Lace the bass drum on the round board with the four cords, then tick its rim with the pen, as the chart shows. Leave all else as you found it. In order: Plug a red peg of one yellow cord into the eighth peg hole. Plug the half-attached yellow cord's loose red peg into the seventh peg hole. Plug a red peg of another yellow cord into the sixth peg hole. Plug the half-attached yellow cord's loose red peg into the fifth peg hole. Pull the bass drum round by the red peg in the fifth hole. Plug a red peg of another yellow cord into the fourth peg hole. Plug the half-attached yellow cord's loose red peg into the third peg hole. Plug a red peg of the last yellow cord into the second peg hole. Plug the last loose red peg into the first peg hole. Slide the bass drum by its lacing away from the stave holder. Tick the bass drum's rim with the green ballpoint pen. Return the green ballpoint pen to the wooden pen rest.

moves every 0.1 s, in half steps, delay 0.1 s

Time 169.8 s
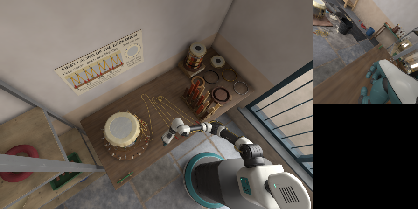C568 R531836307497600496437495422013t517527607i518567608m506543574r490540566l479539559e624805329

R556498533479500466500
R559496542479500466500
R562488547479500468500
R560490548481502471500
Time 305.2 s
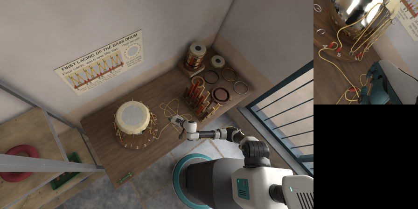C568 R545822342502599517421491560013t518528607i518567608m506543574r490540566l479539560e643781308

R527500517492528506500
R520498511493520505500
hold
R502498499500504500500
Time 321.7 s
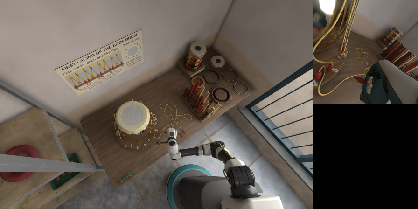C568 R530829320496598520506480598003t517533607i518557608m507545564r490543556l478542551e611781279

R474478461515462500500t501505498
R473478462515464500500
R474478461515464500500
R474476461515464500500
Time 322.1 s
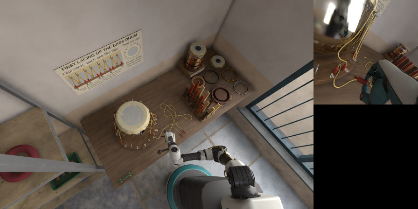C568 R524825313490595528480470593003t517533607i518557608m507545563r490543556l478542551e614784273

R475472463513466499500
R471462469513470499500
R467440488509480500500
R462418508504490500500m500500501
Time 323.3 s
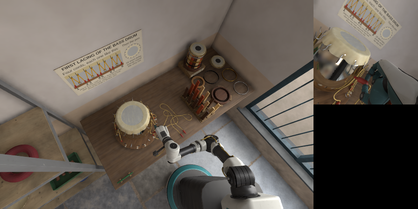C568 R506775315484593534460463584003t517533607i518557608m507545564r490543556l478542551e595772293

R462442523
R446476532
R437500536
R436504534t501506497i501494497
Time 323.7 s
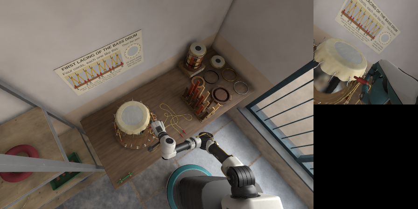C568 R496768321485593533460463584003t517533607i518557608m507545564r490543556l478542551e584770293

R439504531t501507496i501493496m500500499
R446502521t501508496i502492496
R454500500t501509496i502491495
R464500478t501510496
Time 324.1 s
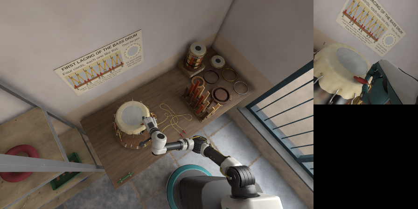C568 R485769326485593534460463584002t517534606i519557608m507545563r490543556l478542551e573771286

R483502460t501509496
R500504450t501505498i500494497l500500499
R520508446t501504498i500496498
R534512444
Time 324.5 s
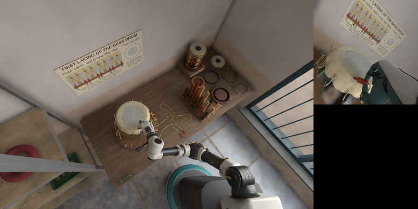C568 R484770317484593534460463584002t517534606i518557608m507545563r490543556l478542551e571775277

R542524447m500500501l500500501
R544540450
R542556460500496500500t501505498i501494497
R540568472503490501500t501504498i501495497
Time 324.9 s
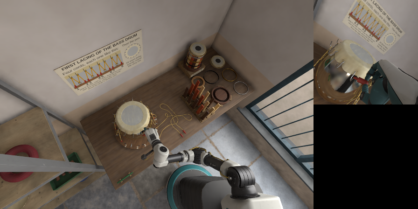C568 R492778307484593534460462583003t517534606i518557608m507545564r490543556l478542551e580782271

R539584490505478502500
R537596506509470505500
R538604516509464507500t501505498
R538604518509462507500i501494497l501500500
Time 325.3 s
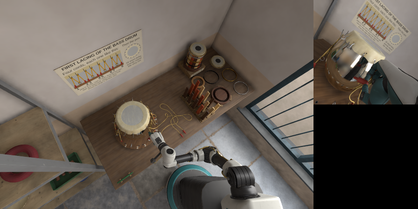C568 R499797307475590535446457572003t517534606i518557608m507545564r490543556l478542552e603783277

R536602517509464505500t501507497i501493497m500500499
R529600516509468505500t501508496i501492496
R513594516506478504500t502509496i502491496
R502586514503488501500t502510495i502490495
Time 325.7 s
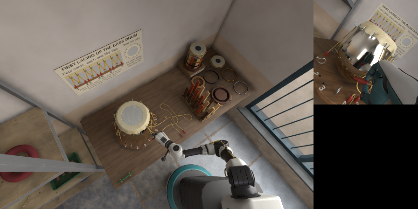C568 R505818311465587534434451557002t517534606i518557608m507545563r490543556l478542551e617778283

R493568509500494500500t502509496i502492495l500500499
R492546506t501510496i501491495
R494522502t502510495
Rt501507497i501493497
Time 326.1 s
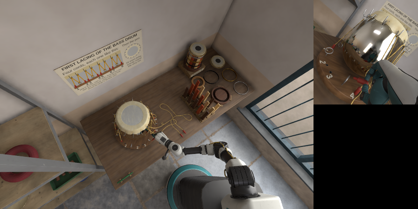C568 R504829313464587533432451555002t517534606i518557608m507545563r490543556l478542551e615780280

Rt501505498i501495498
hold
Rl500500501
Rm500500501
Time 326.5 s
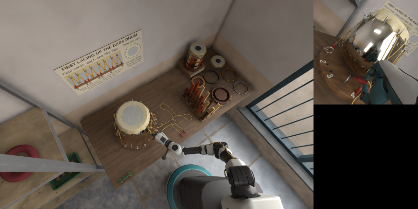C568 R504829313464587533432451555002t517534607i518557609m507545563r490543556l478542551e615780280

hold
hold
hold
hold
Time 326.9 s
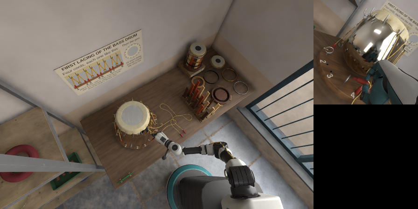C568 R504829313464587533432451555002t517534607i518557609m507545564r490543556l478542551e615780280

R499498498
hold
R498502501501502502500
R493510503501504502500
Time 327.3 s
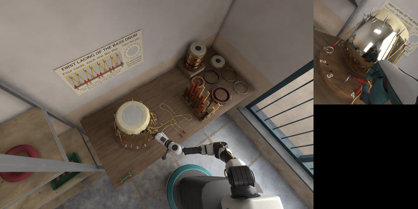C568 R503829313464587533433451555002t517534607i518557609m507545564r490543556l478542551e615780280

R488520507500506504500
R485530511501510506500
R483532507501508506500
R481528502501504506500
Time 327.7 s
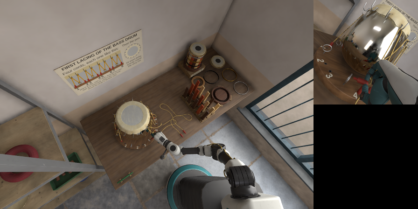C568 R501835315462586536438448559002t517534607i518557609m507545564r490543556l478542551e610783277

R481520495498500505500
R482514488497498503500
R484508487497496503500
R487504490
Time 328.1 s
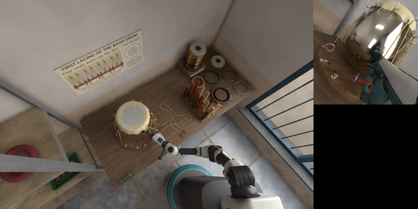C568 R497839314459585534439447559002t517534607i518557609m507545564r490543556l478542551e606784274

R493502494
hold
hold
hold
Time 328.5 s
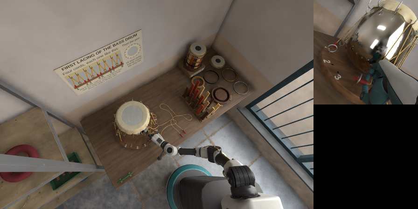C568 R496840313459585534439447559002t517534607i518557609m507545564r490543556l478542551e605784274

hold
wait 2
R497498497
R493500494
R490500491
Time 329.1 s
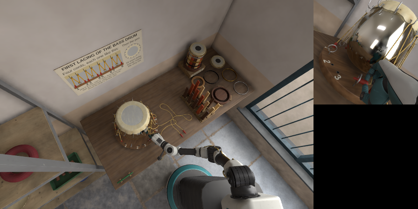C568 R495840313459585534439447559002t517534607i518557609m507545564r490543556l478542551e604784274

R490500491498498501500
R492502491
R492500492
R495500493
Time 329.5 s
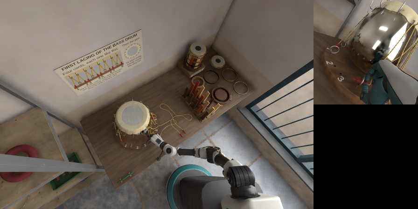C568 R494841312458585532438447559002t517534607i518557609m507545564r490543556l478542551e603785273

R496498495
R496498495
hold
R499496498t501507497i501493496
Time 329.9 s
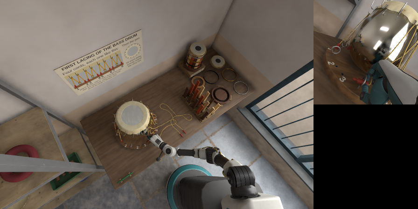C568 R493841311458585532438447559002t517534607i518557609m507545564r490543556l478542551e602785272

hold
Rm500500499l501500500
hold
hold
hold
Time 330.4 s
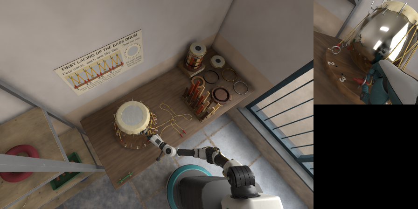C568 R493841311458585532438447559002t517534607i518557609m507545563r490543556l478542551e602785272

hold
Rt501505498i501496497m500500502r500500501l501499501
Rt501499499i500503498m500499506r500499504l501498503
Rt500494501i499509499m500499509r500498509l500499505
Rt500493502i499510500m499501507r500498507l500499504
Rt500494501i499509500m500501504
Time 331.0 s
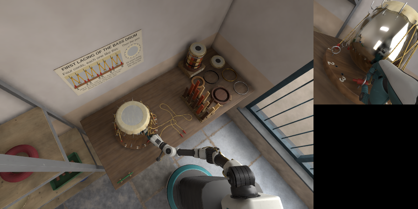C568 R493841311458585532438447559010t517529607i518564607m506544571r490541563l478540556e602785272

Rt500498499i499506500m500500503r500500502l500500502
Ri500502500m500499503r500500502l500500502
Ri500499500
hold
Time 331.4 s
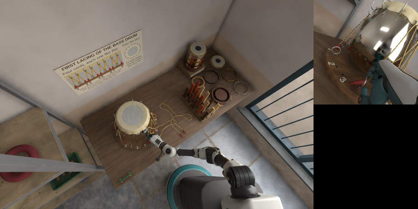C568 R493841311458585532438447558014t517527606i517569608m506544574r490540566l478540558e602785272

Ri500498500l500499501
hold
R502496499
R504492498l501500501
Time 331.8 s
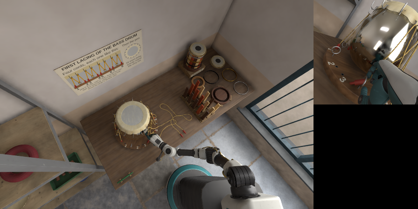C568 R493841311458585532438447559014t517527606i517567608m506543574r490540566l478539559e602785272

R506486498
R507482495
R509480492
R515478485
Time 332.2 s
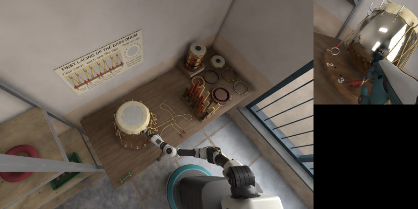C568 R494838311458585532438447559013t517527606i517567608m506543574r490540566l479539560e605785273

R519476479502500499500
R516480476504502494500
R509486476505506487500
R500492480510508478500
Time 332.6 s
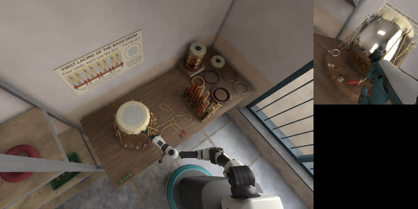C568 R498835307462586535437449558013t517527606i517567608m506543574r490540566l479539560e608786270

R493498483511510471500
R487500486514512466500
R490500487513512464500
R490500487513510464500
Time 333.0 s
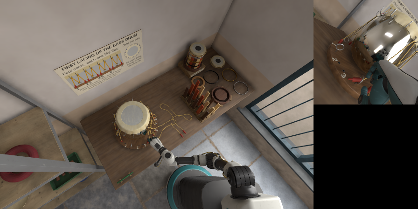C568 R497835304485588544431458559013t517527606i517567608m506543574r490540566l479539560e600788262

R490502487513510464500
R490502487514512466500
R490502487515512465500
R490502487514512466500
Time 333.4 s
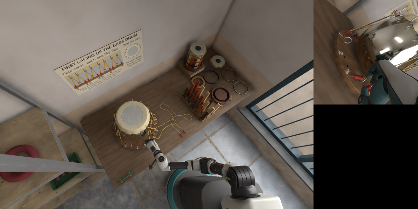C568 R496836302510584553427470562013t517527606i517567608m506543574r490540566l479539560e588789254

R490502487514512466500
R491502489514512466500
R487504490512510467500
R481508502508506477500
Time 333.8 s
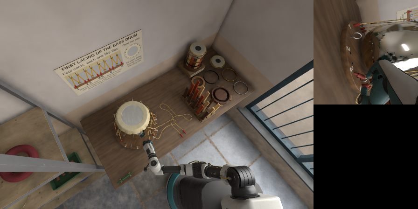C568 R495837301534574558426482565013t517527606i517567608m506543574r490540566l479539560e574786248

R472514512505504487500
R471514519
R475510517
R487504510
